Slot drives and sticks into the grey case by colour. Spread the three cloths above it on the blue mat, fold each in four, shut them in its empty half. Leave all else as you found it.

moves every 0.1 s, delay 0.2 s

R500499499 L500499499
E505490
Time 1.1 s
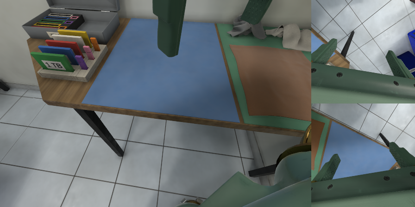C555 R516518284500600501415500447110e571494319 L447519245500600500415500448110e390494213 E468555

E517465
R501500500 L501500500 E534432
E549402
E558386
E557388
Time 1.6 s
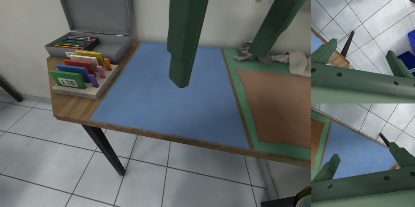C541 R522523279500600501409500457110e581499308 L449524248500600500409500458110e389499223 E475541

E547407
E530440
hold
hold
hold
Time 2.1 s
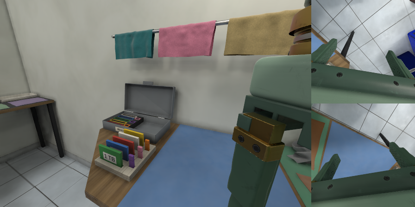C515 R533533271500600501402500479110e596509285 L454534258500600500402500480110e390509246 E488515

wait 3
E501501
E515505
E542513
E576524
E607534
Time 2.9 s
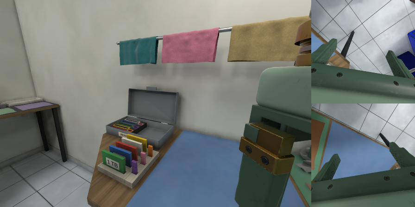C515 R535533270500600501401500483110e599509282 L456534259500600500401500484110e391509250 E490515

E627540
E634542
E625540
E603533
E569522
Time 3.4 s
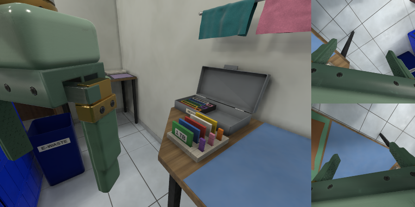C526 R553529242500600500409500542110e612505215 L482529279500600500410500543110e424505308 E525526

hold
hold
hold
hold
hold
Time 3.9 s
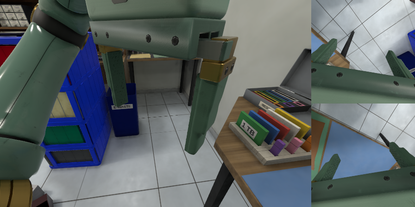C531 R555527226501600500426500568110e603503182 L498527282500600500427500568110e452503328 E543531

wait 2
B500501499
B501502498
B503505496
B505508493
B506510491
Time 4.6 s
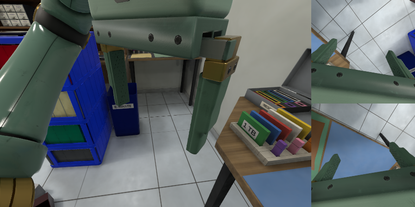C531 R555527226501600500426500568110e603503182 L499527282500600500427500568110e452503328 E543531

B507512490
B508514487
B510516485
B511519483
B512521481
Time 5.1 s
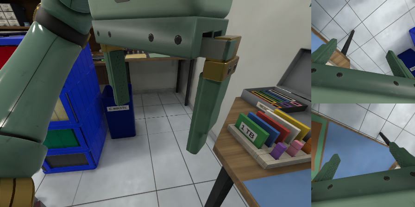C531 R555527226501600500427500568110e603503182 L499527282500600500427500568110e452503328 E543531

B513523480
B515525478
B516526476
B517528475
B518529474
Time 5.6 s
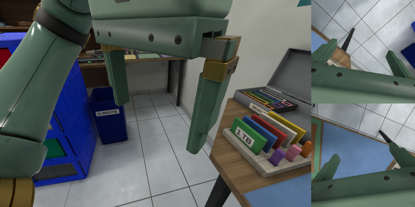C532 R555527226501600500427500568110e603503182 L499527282500600500427500568110e452503328 E543531

B518530473
B519532471
B520533470
B520534470
B520534470
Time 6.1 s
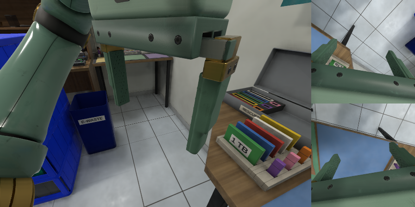C531 R555527226501600500427500568110e603503182 L499527282500600500427500568110e452503328 E543531

R499499499 L499499499 B522535468
B522535469
B521536468
B521535468
B521534469
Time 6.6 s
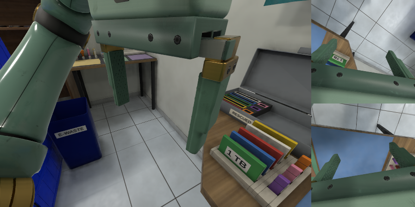C532 R555527226501600500426500568110e603503182 L498527282500600500427500568110e452503328 E543531

B521534469
B521534469
B520534470
B519532471
B519532471
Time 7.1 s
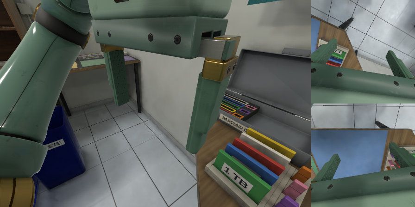C532 R555527226501600500426500568110e603503182 L498527282500600500427500568110e452503328 E543531

B518530473
B518529474
B517527476
B516526476
B514524478
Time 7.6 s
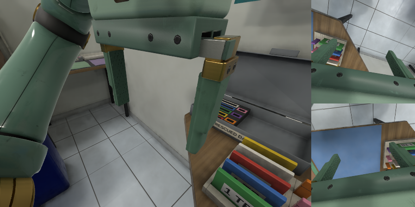C532 R555527226501600500427500568110e603503182 L498527282500600500427500568110e452503328 E543531

B513523480
B512521482
B511518484
B510516486
B508514487
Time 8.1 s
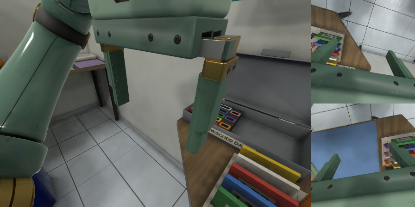C532 R555527226501600500427500568110e603503182 L498527282500600500427500568110e452503328 E543531

B507512489
B505509492
B504507494
B503505496
hold
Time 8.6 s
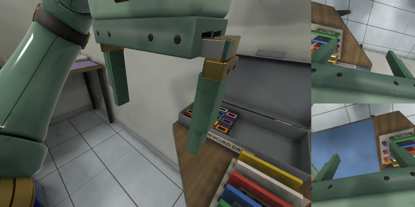C532 R555527226501600500427500568110e603503182 L498527282500600500427500568110e452503328 E543531

hold
hold
E495500
E474502
E442505
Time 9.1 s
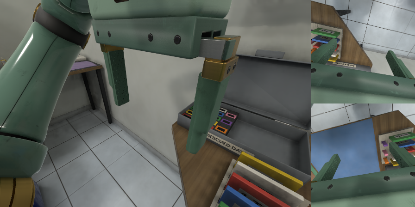C532 R555527226501600500426500567110e603503183 L498527282500600500427500568110e452503328 E543531

E410507
E391509
E390508
E409507
E443504
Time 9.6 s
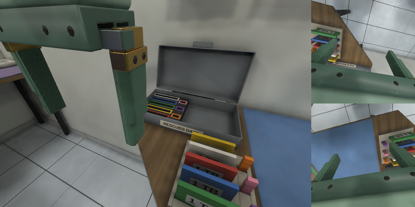C534 R550526250500600500404500529110e613502232 L475526276500600500405500530110e413502297 E517534

hold
hold
hold
hold
hold
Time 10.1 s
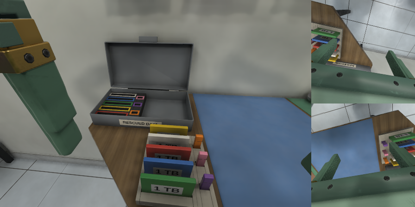C534 R545525260500600500400500509110e609502255 L466526271500600500401500510110e401502279 E506534

hold
L501501506500496500497
L501502514500492500491
L502504521500488500500
L504505524500485500493
L505506525500484500500
L505506525501484500494
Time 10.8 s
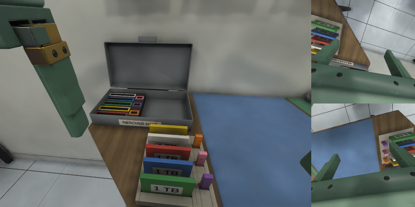C534 R545525260500600500400500509110e609502255 L466528278500600500400500496094e401503280 E506534

L505506523501484500500
L506506521501484500494
L507507519501484500500
L507507517500485500494
L507507513500485500500
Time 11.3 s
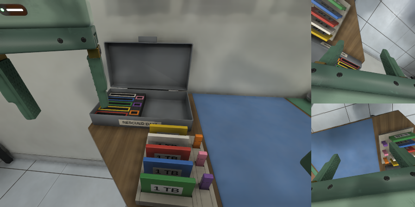C534 R545525260500600500400500509110e609501255 L470531291500600500406500466082e404505283 E506534

L506507510501484500494
L507507507501484500500
L507507503500484500494
L508507501500484500500
L510507499501484500493e509511510
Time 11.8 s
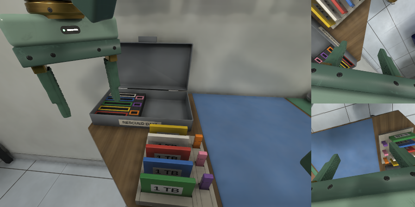C534 R545525260500600500400500509110e609501255 L473536297499600500420499439064e408508287 E506534

L513508498501485500500e511512511
L515508498500485500494
L517508498500484500500
L519508498500484500494
L521509498500484500500
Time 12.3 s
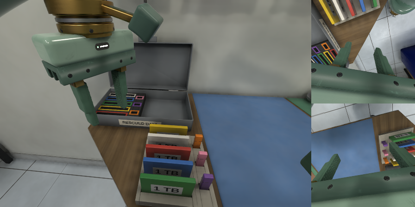C534 R545525260500600500400500509110e609501254 L480540297499600500442500418051e415513292 E506534

L522509497500484499494
L522510497500485499500
L523511497501485500494
L523513496501485500500
L522515493500487500495
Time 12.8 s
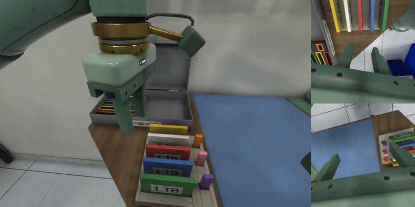C534 R545525260500600500400500509110e609501255 L492546296500600500470500405033e427517297 E506534

L521518485500490500500
L519518478500494500500
L515515479500496500500
L510511484500497500500
L505506491
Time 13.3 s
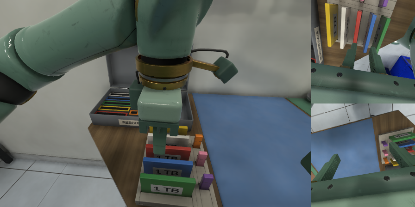C534 R545525260500600500400500509110e609501254 L504555288499600500489500401028e438525300 E506534

L502501496500500499497
L500499499500500499497
hold
hold
hold
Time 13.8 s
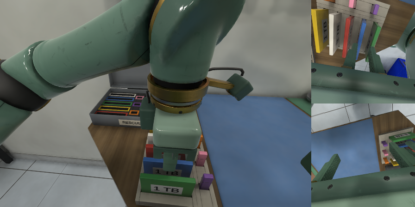C534 R545525260500600500400500509110e609501255 L506557285500600500491500400025e440527300 E506534

hold
hold
L500499499
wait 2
L499502501
L499505503
L499508504500500501500
L499510504
L499511502
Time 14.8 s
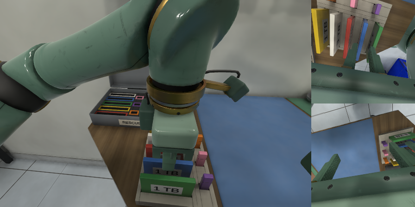C534 R545525260500600500400500509110e609501254 L505559286500600500491500400025e439528301 E506534

L499512501
L500512500
L500512499
L500509499
L500505500
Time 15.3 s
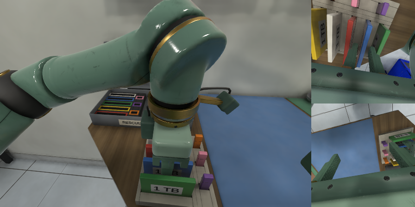C534 R545525260500600500400500509110e609501255 L505566287499600500491500400025e439533301 E506534

hold
L500501499
hold
hold
L500499499500500500475
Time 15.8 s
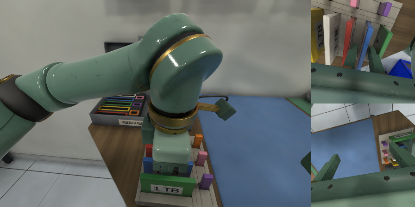C534 R545525260500600500400500509110e609501254 L505568287499600500491500400025e438534301 E506534

hold
hold
hold
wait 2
L499490499
L499480499
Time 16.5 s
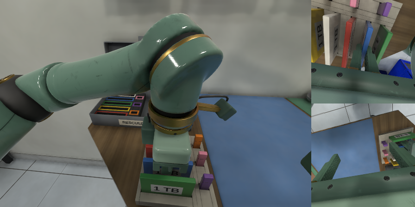C534 R545525260500600500400500509110e609501254 L505568287499600500491500400009e438534301 E506534

L500469499501501499500
L500462500e502475495
L499463502
L497469505
L491480514
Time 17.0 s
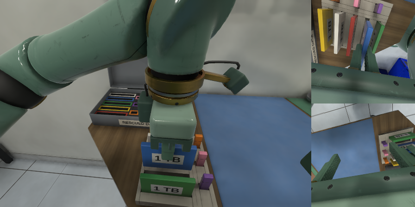C534 R545525260500600500400500509110e609502255 L505552288500600501490501400009e439522299 E506534

L484488525
L479493532
L477496535
L478498535
L479498533
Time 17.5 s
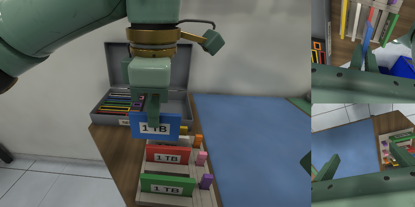C534 R545525260500600500400500509110e609502255 L496546302500600500490500400009e429516297 E506534

L479499531
L478500531
L478500532500500499500e489501498
L479500532e492502499
L479501532
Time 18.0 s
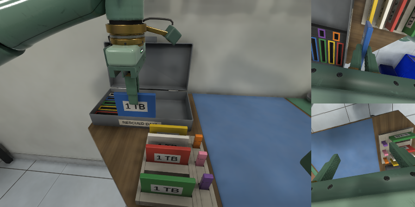C534 R545526260500600500400500509110e609502255 L484546320500600500490500401009e421515295 E506534

L479501531
L480500531
L480501531
L482502531
L483502531
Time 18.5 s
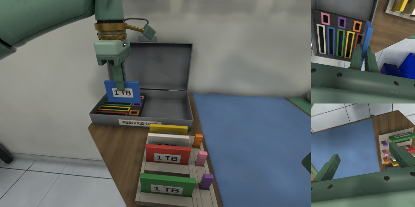C534 R545525260500600501400500509110e609501254 L473547338500600499490499401009e420514294 E506534

L484503531502500500500
L486505530
L489510527
L492514523
L494513518
